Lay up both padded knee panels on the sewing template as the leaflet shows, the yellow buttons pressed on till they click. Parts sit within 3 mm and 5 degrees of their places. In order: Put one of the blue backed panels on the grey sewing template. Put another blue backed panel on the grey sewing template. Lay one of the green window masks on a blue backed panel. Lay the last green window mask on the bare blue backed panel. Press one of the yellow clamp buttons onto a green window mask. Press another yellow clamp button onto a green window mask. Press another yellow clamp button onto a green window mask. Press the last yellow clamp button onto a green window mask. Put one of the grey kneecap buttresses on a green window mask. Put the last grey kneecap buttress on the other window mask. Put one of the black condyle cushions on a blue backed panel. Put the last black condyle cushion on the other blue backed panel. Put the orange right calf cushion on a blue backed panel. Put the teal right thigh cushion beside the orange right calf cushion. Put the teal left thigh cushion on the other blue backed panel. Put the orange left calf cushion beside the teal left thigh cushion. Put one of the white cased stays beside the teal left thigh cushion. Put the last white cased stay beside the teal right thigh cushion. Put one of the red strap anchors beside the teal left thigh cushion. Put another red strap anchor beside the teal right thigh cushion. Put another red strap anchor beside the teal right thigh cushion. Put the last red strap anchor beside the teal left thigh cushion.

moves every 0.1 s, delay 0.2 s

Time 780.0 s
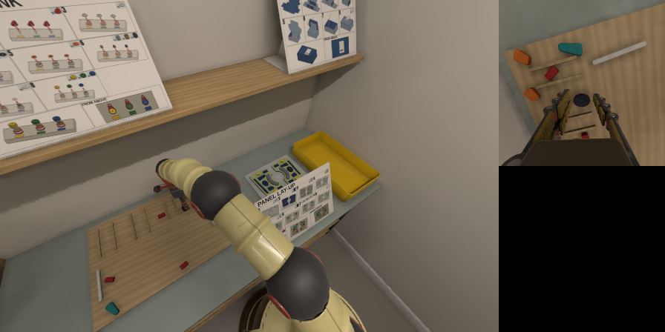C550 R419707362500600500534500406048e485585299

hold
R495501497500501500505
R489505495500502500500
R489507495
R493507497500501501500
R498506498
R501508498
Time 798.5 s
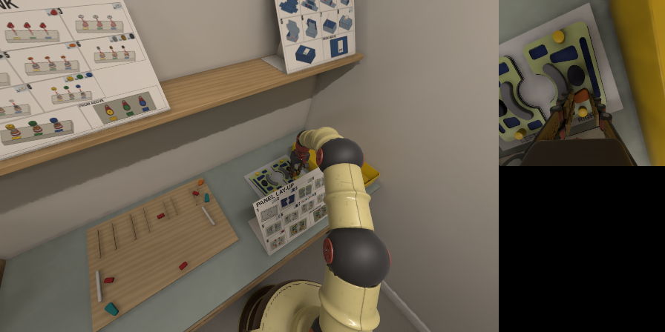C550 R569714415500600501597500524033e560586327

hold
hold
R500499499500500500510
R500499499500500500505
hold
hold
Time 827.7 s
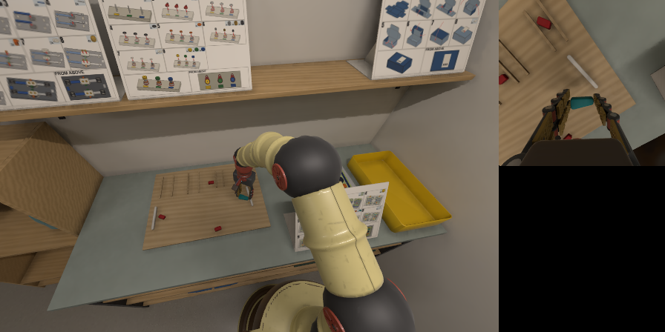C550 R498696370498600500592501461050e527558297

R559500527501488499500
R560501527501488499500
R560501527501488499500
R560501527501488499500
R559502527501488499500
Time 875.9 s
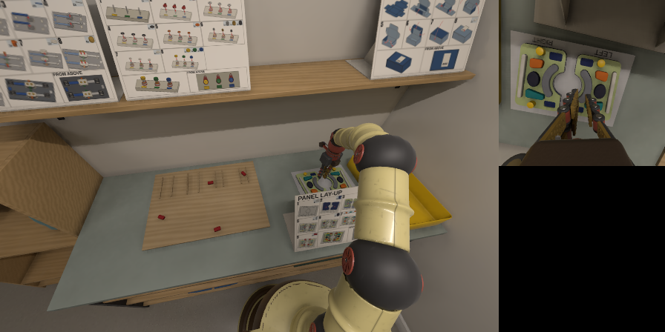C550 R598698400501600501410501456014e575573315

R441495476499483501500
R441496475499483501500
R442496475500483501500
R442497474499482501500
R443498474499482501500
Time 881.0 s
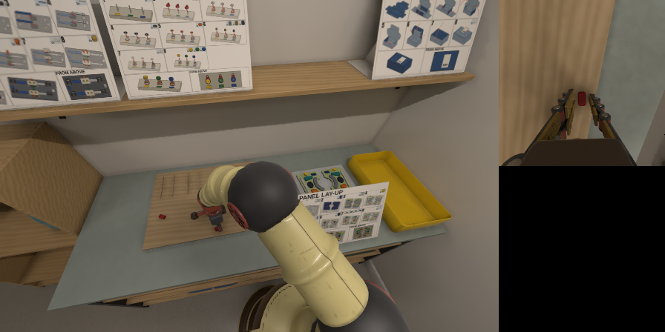C550 R464712333500600500537500407029e508560285

R501504499
R500502499
hold
hold
hold
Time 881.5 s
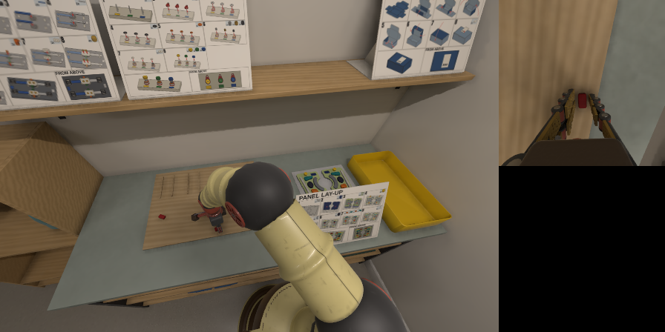C550 R464715333499600500537500407029e507562286

hold
hold
hold
R501499499500500500482
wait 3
R501498498
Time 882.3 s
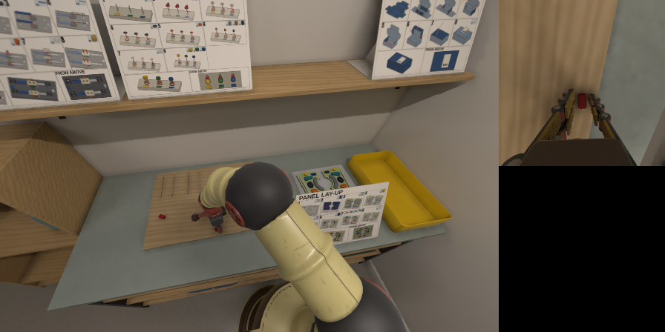C550 R464715333500600500537500407029e506563286

hold
hold
hold
R501496499
R501493499500500500490
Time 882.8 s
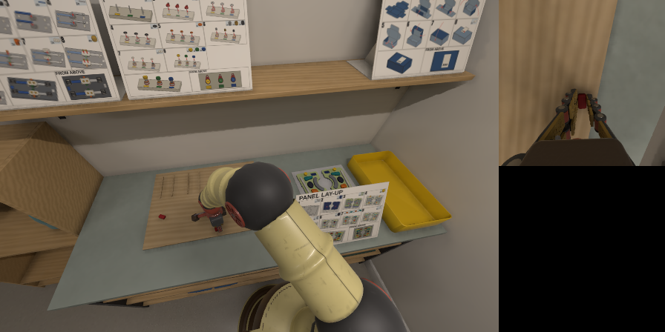C550 R464715333500600500537500407018e506562286

R501489500
R502485500500501500500
R508481504500502500500
R517478510500503500500
R529479517500504500500
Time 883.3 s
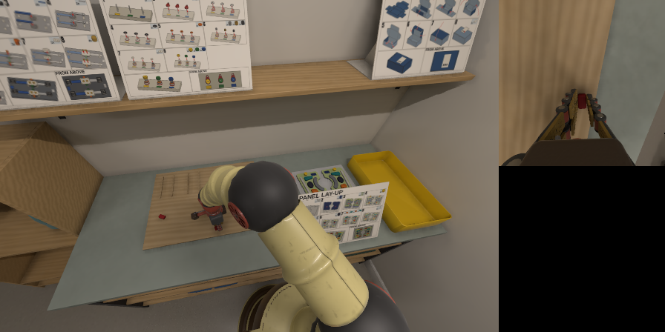C550 R465711333499600500537500407018e508560285

R539481523500505500500
R548484527500506499500
R553485531500505499500
R556487533501505499500
R557490534501505499500
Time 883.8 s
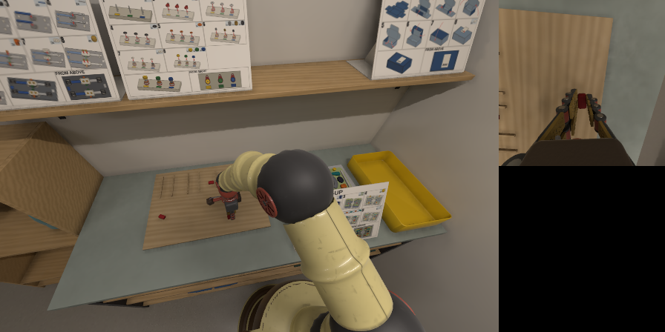C550 R486701346499600499528500404018e522554286

R557492534501504499500
R557493534501503499500
R558494534500503498500
R558495534500503498500
R558496535501503499500
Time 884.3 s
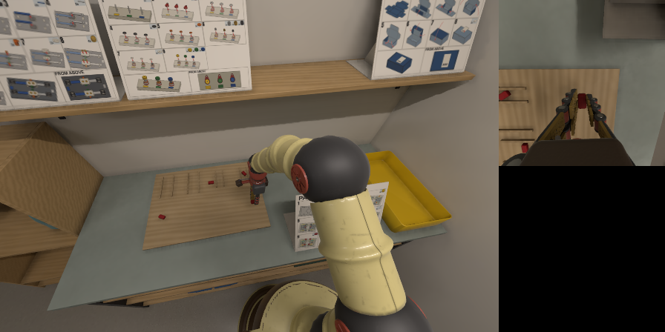C550 R512697363498600500522500402018e533554292

R558497534501502499500
R558498534501501499500
R558499534501501499500
R558500534
R558501534
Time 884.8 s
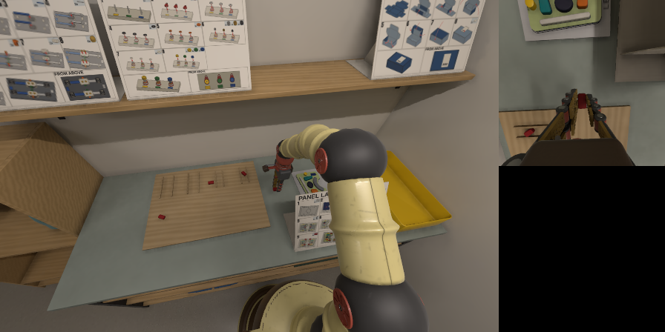C550 R544696383499600500517500402018e548559303

R558502534
R558503534
R558504534501499499500
R558506534
R555508532501498499500
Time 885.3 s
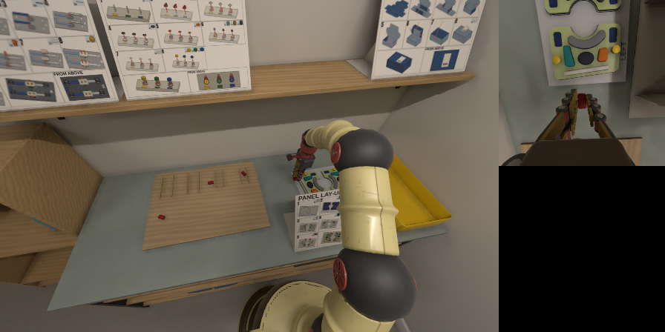C550 R570698399499600500517500401018e559567313

R550509529
R542510525
R533512520
R523512513
R513511507
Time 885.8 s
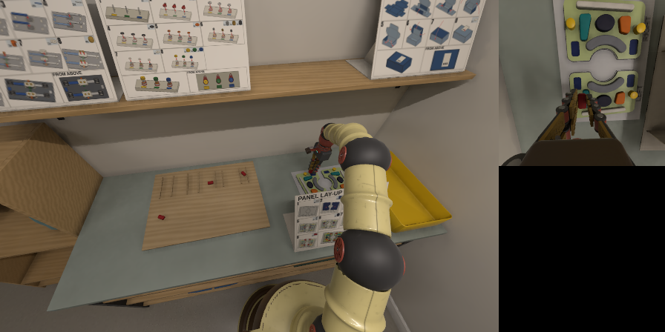C550 R595703414499600499519500402018e572583323

R505507503501500499500
hold
R500499499
hold
hold
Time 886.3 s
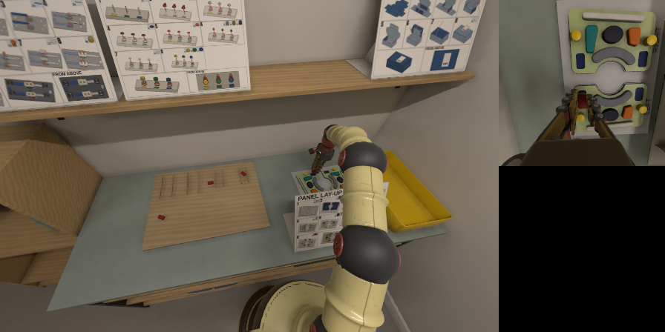C550 R601707418500600500519500402018e576590327

hold
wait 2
R499503499
R499508498
R499511498500501500500
R500509499
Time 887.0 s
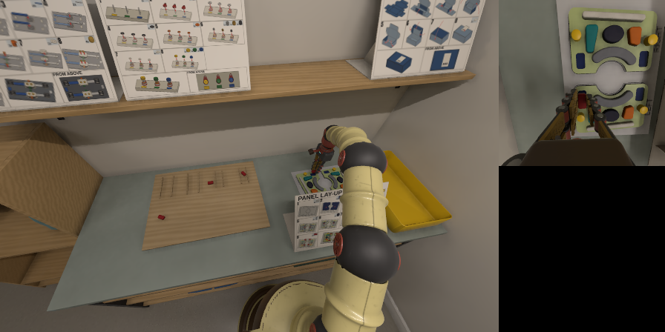C550 R600708418500600500519500402018e576590327

R500507499
R500505498
R500502498
R500502498
R500503498
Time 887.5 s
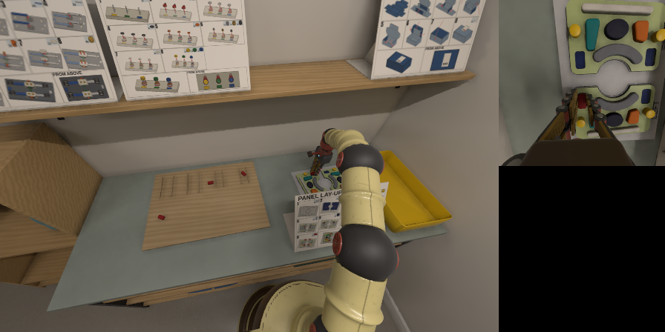C550 R600713418500600501518501402018e576593328

hold
R500503498500500500500
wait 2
R500500498
R500498498
R500497497
hold
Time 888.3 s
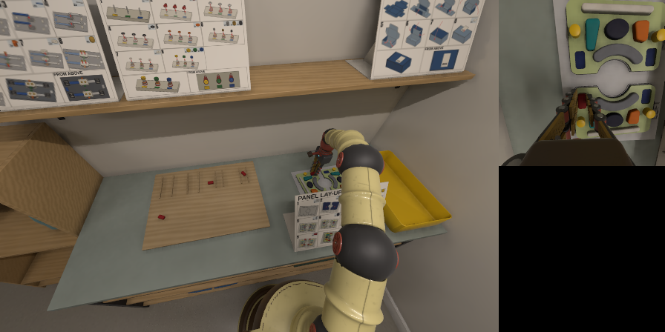C550 R600713418500600501518501402018e576593329

R500499498
R500501499
R500502499
hold
R500499498
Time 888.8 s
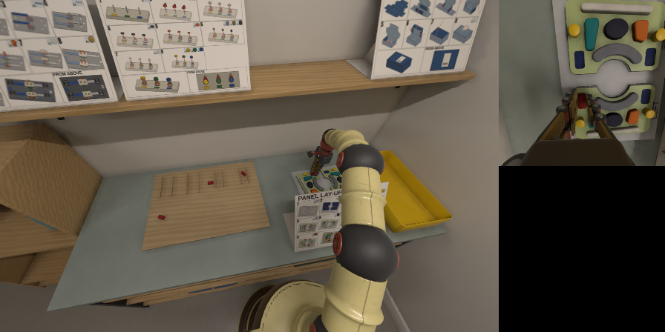C550 R600713417500600500518500402018e576593328

R500499498
hold
hold
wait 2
R500499499500500500510
R500499499500500500509
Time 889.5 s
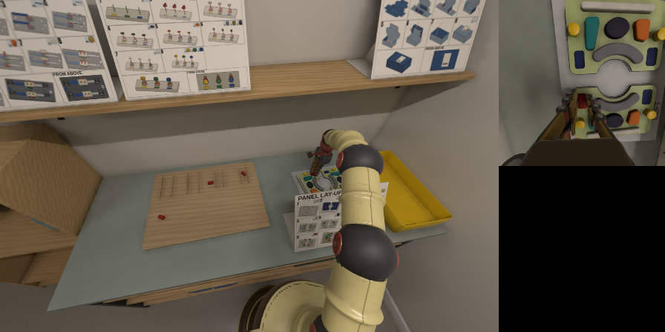C550 R600714417500600500518500402018e576593328

hold
hold
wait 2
R500497498
R500494498
R500491499
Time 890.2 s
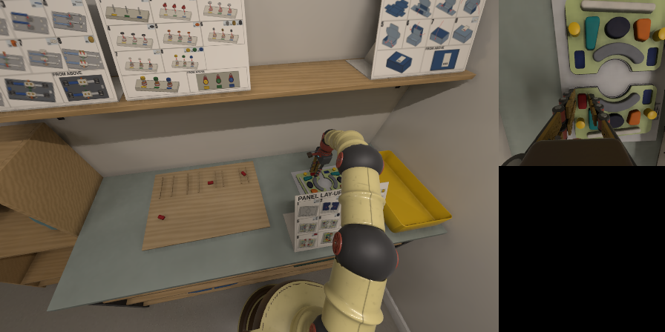C550 R600714417500600500518500402027e576593328

R500486499
R499482499500499500500
R490477500500498500500
R478475500500497500500
R462475501500495500500
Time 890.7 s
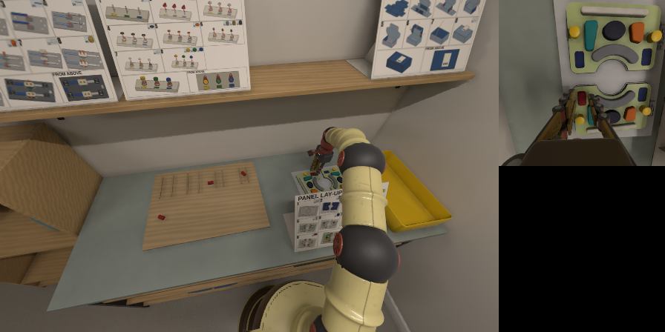C550 R600709417500600500519500402027e576590327

R450479501500492500500
R440484502500491500500
R436487502499490500500
R434490503499490500500
R434493503500490501500
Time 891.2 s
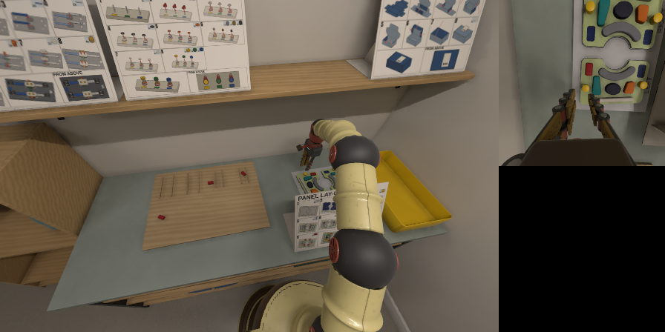C550 R579699418500600501529501404027e565582325

R433495502500489501500
R434496501500489501500
R434499502500490501500
R434501502500490501500
R434503502500490501500
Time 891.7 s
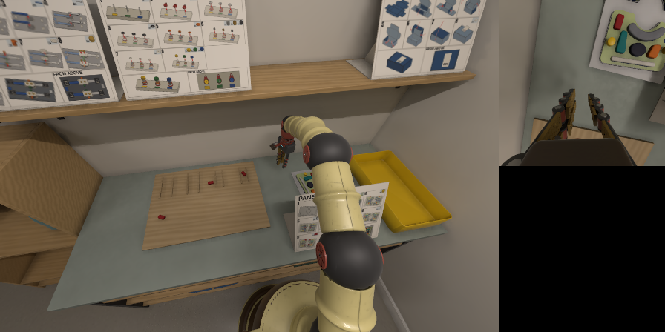C550 R541696420500600500549500413027e544581326

R435505502500490501500
R440508501500491500500
R447511501501492500500
R458512501501493501500
R469513500500495501500
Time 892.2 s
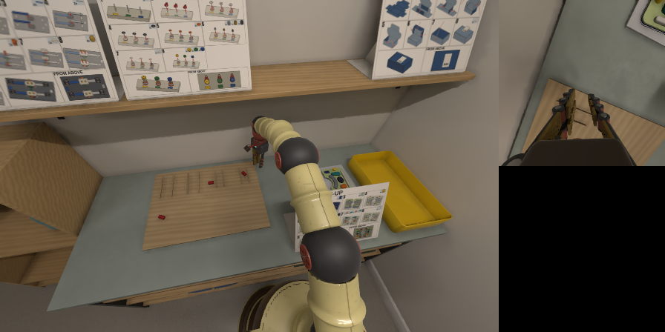C550 R508700421501600499563499422027e528589328

R482513499
R492511499501499501500
R498505499
hold
hold
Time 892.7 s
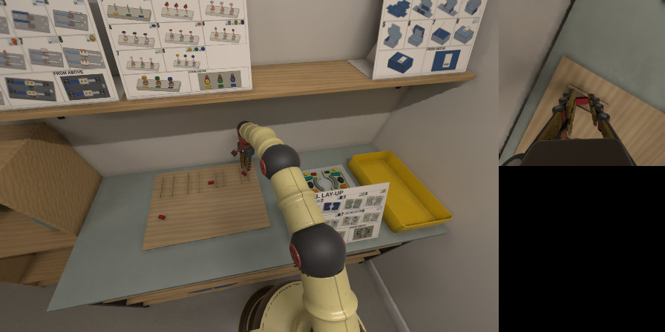C550 R496707422501600500568499426027e523594329

hold
R501498498500500500517
hold
hold
R501498499
hold
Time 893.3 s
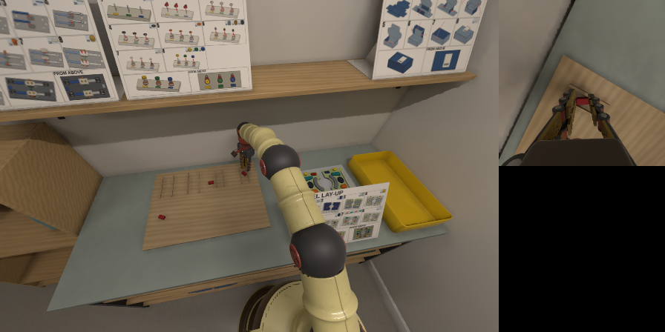C550 R496707422500600500568500426027e523594329

hold
hold
hold
hold
hold
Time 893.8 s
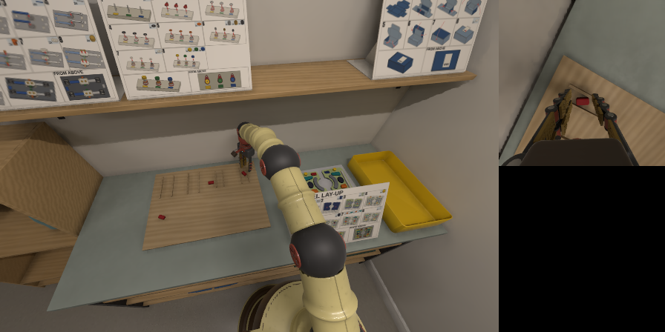C550 R496707422500600500568500426044e523594329

hold
R496501494
R492504490500501501500
R492506489
R496505492
R498506496500501500500
R500507498
R501507498
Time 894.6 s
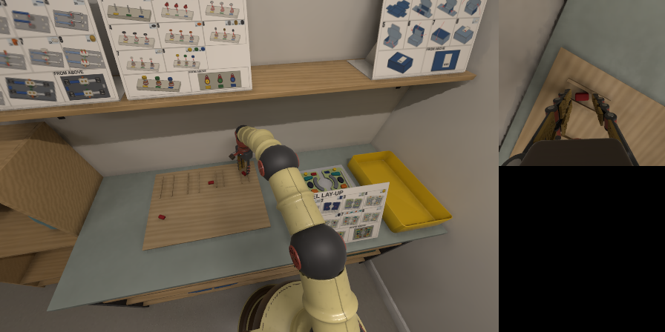C550 R493710419500600500567500426044e522594328

R501504498
R500501499
hold
hold
R501498498
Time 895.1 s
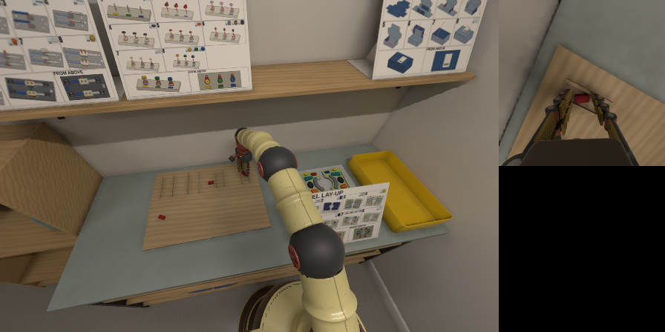C550 R493713418500600500566500425044e521596329

hold
hold
hold
R501498499
R501498499500500500483
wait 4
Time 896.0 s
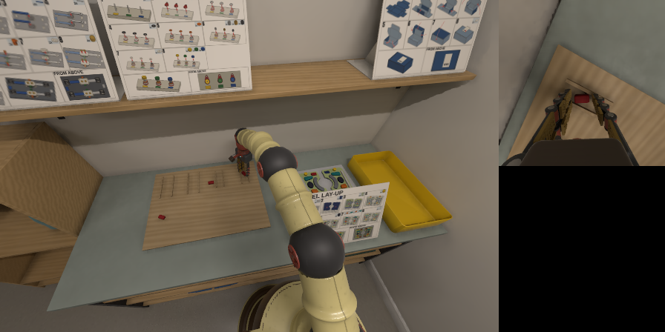C550 R493714419500600500566500425044e521596329

hold
hold
hold
hold
R501495499500500500490
R501491499
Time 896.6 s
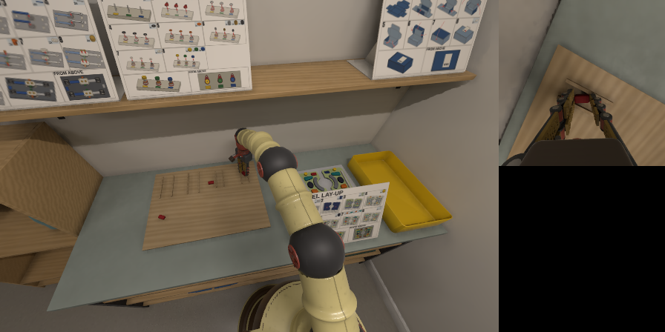C550 R493714419500600500566500425033e521596329

R502485499
R504482498
R514479499
R525478499500499500500
R539478500500496501500
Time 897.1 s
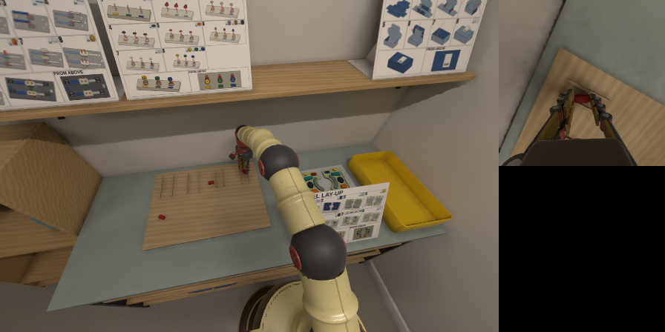C550 R494708418500600500566500425033e522593328

R549481499500492500500
R558484500499488500500
R562486500499486500500
R564489500500485500500
R565491500500484499500
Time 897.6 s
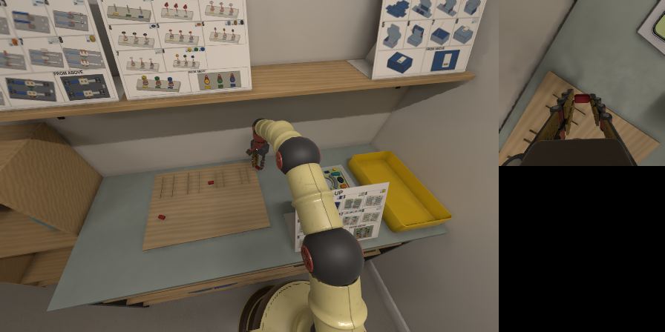C550 R517699419499600500576501435033e533585326

R565493500500484499500
R564494500500484499500
R564495500500483499500
R564496500500483499500
R565498500500483500500
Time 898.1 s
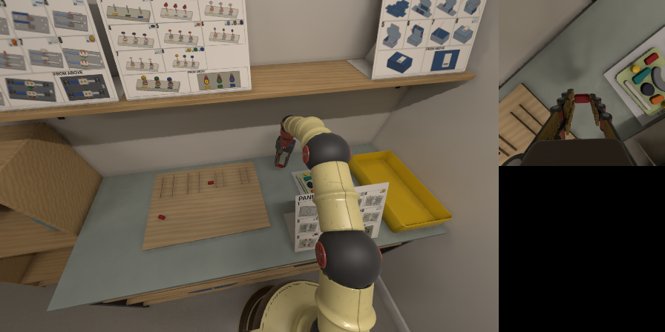C550 R550696420499600500591501459033e549581326

R565500500500483500500
R564501500501483500500
R564502500501483499500
R564504499501483499500
R563506500500484499500
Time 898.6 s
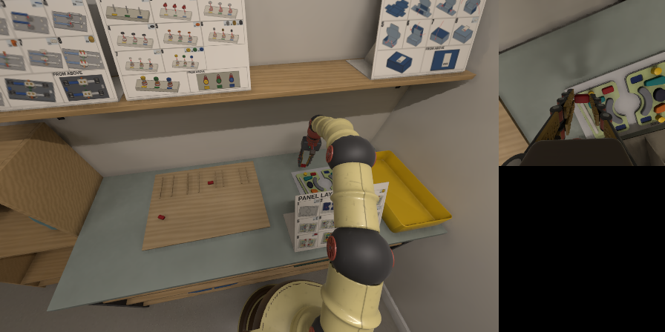C550 R583697421498600500599502489033e566584327

R558509500500485499500
R552510499500487499500
R542511499501491499500
R531512498501495500500
R518512499
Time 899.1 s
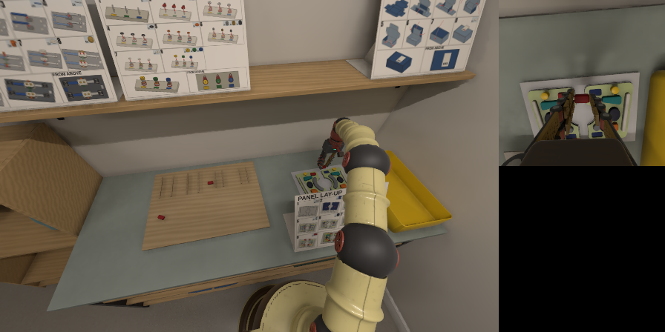C550 R613701422499600499599501516033e581593329

R509509500
R503505499
R500501498500500499500
hold
hold
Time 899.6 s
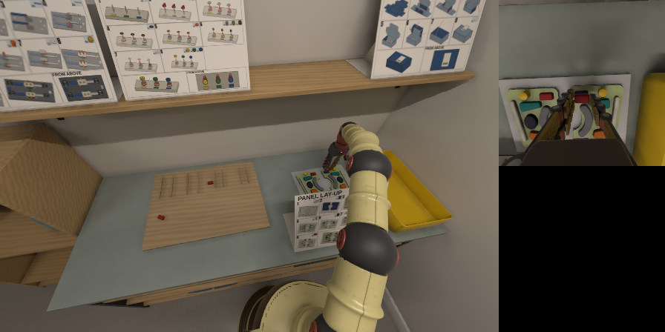C550 R620707422499600500598501519033e586600330

R499498499
hold
R499498499
R498498499
hold
hold
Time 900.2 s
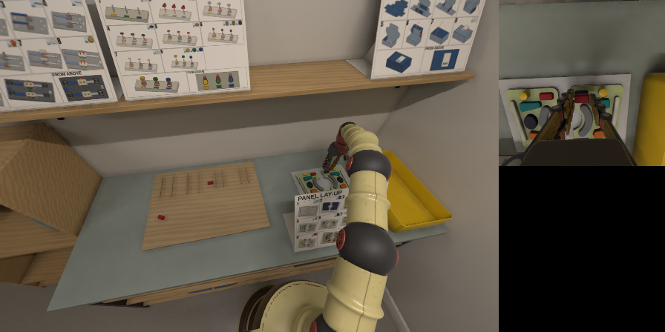C550 R620707422499600500598501519033e586600330

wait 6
R500498498
hold
hold
R499498498
hold
hold
hold
hold
hold
R500502499
R500505499501500500500
R500509499
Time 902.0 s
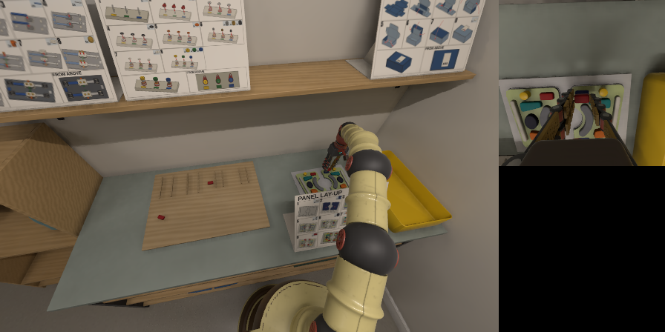C550 R620707422499600500598501519033e586600330

R499508499
R499507499
R499504499
R500502498
R500501498
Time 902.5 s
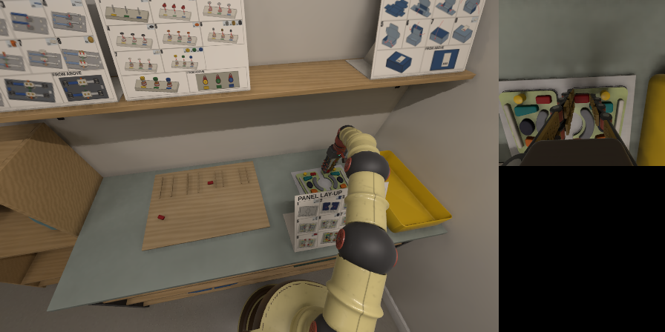C550 R620712422499600500598501519033e586602330

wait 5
R499498499500500500511
hold
hold
hold
hold
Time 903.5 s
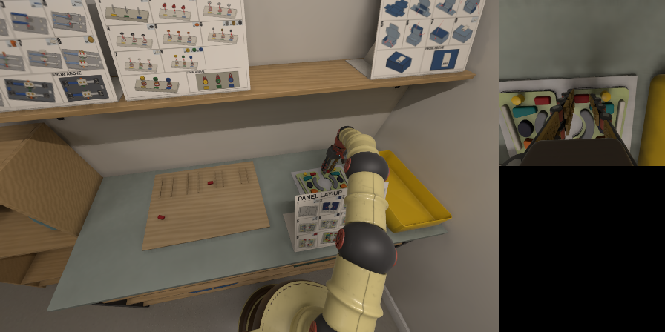C550 R620713422499600500598501519033e586603331

hold
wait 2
R500496498
R500493498
R500488499
R499484499
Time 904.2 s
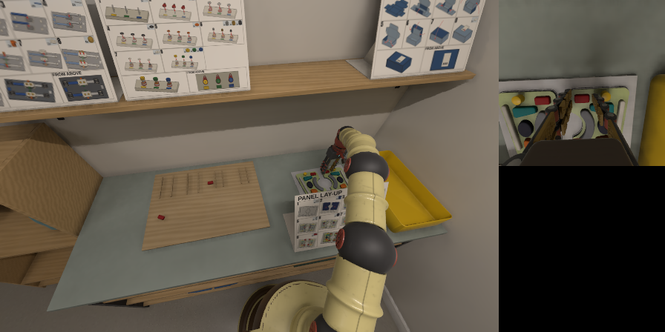C550 R620713422499600500598501519044e586603331

R492481498500499500500
R480480496500497500500
R466481495500494500500
R453483494500491500500
R444486492500488500500
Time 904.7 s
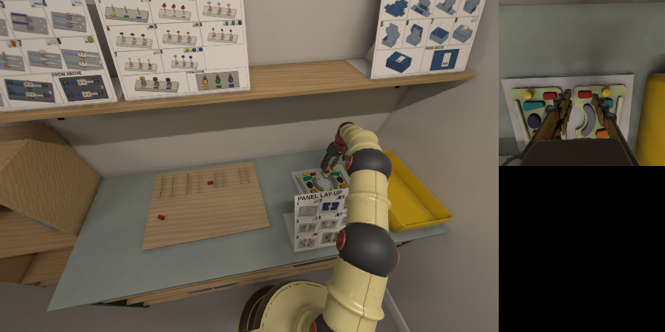C550 R616705421499600500598501521044e584597329

R438488492500486500500
R435490491499485500500
R434492491499485500500
R434493491500485500500
R435493491500484501500
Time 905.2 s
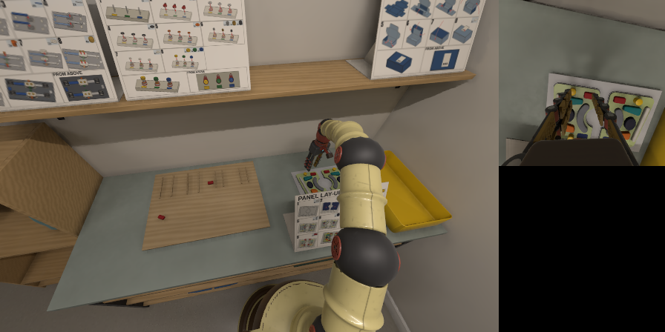C550 R585699418500600500590500544044e566581325

R436494491499483501500
R436495491500483501500
R435496491500484501500
R435496491500484501500
R436497491499483501500
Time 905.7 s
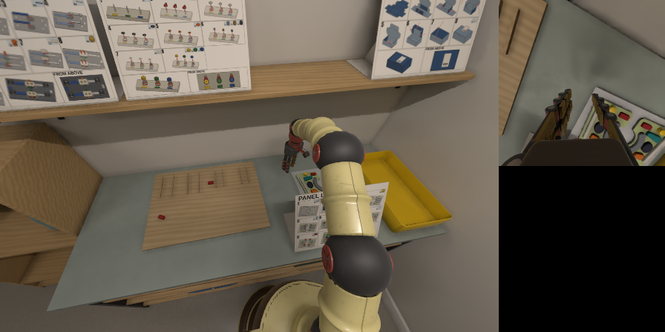C550 R551697413500600501573499568044e549575321

R436498490499483501500
R436498491500483501500
R436498491500483501500
R436500491500483501500
R435500491500483501500
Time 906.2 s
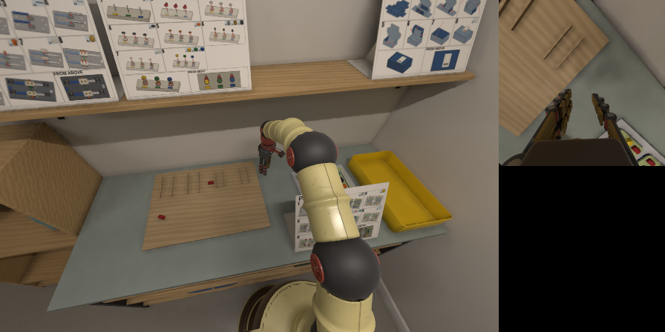C550 R520696410500600500552500585044e536575319

R435500491500483501500
R435501491500483501500
R436502491500484501500
R436503491500484501500
R436504491500484501500
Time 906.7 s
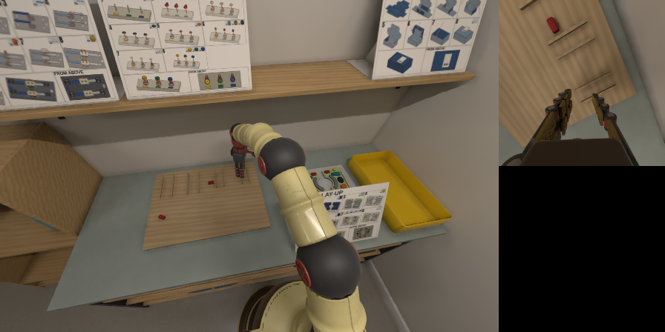C550 R486697405500600500523500597044e519579318

R436505491501484501500
R439506491501485501500
R444507491500487501500
R453509493500490501500
R463510495501492501500
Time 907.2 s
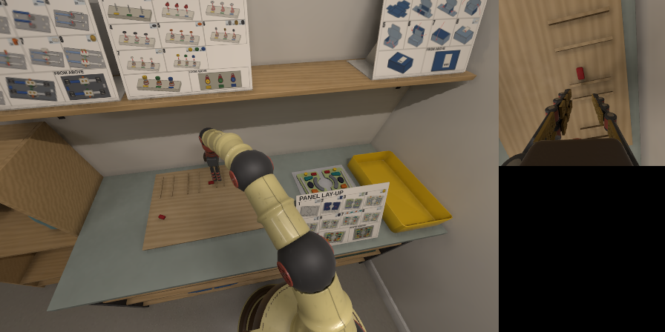C550 R450701401501600500492500600044e499592318

R475510495501495501500
R485509496500497501500
R494506498
R499502499
hold
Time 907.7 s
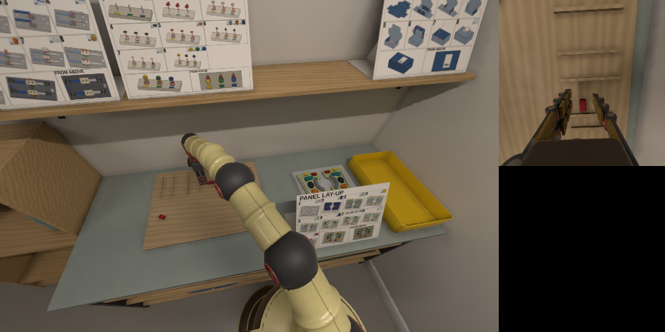C550 R435706399501600500482500598044e493601318

hold
hold
hold
hold
R503498498
R503498498
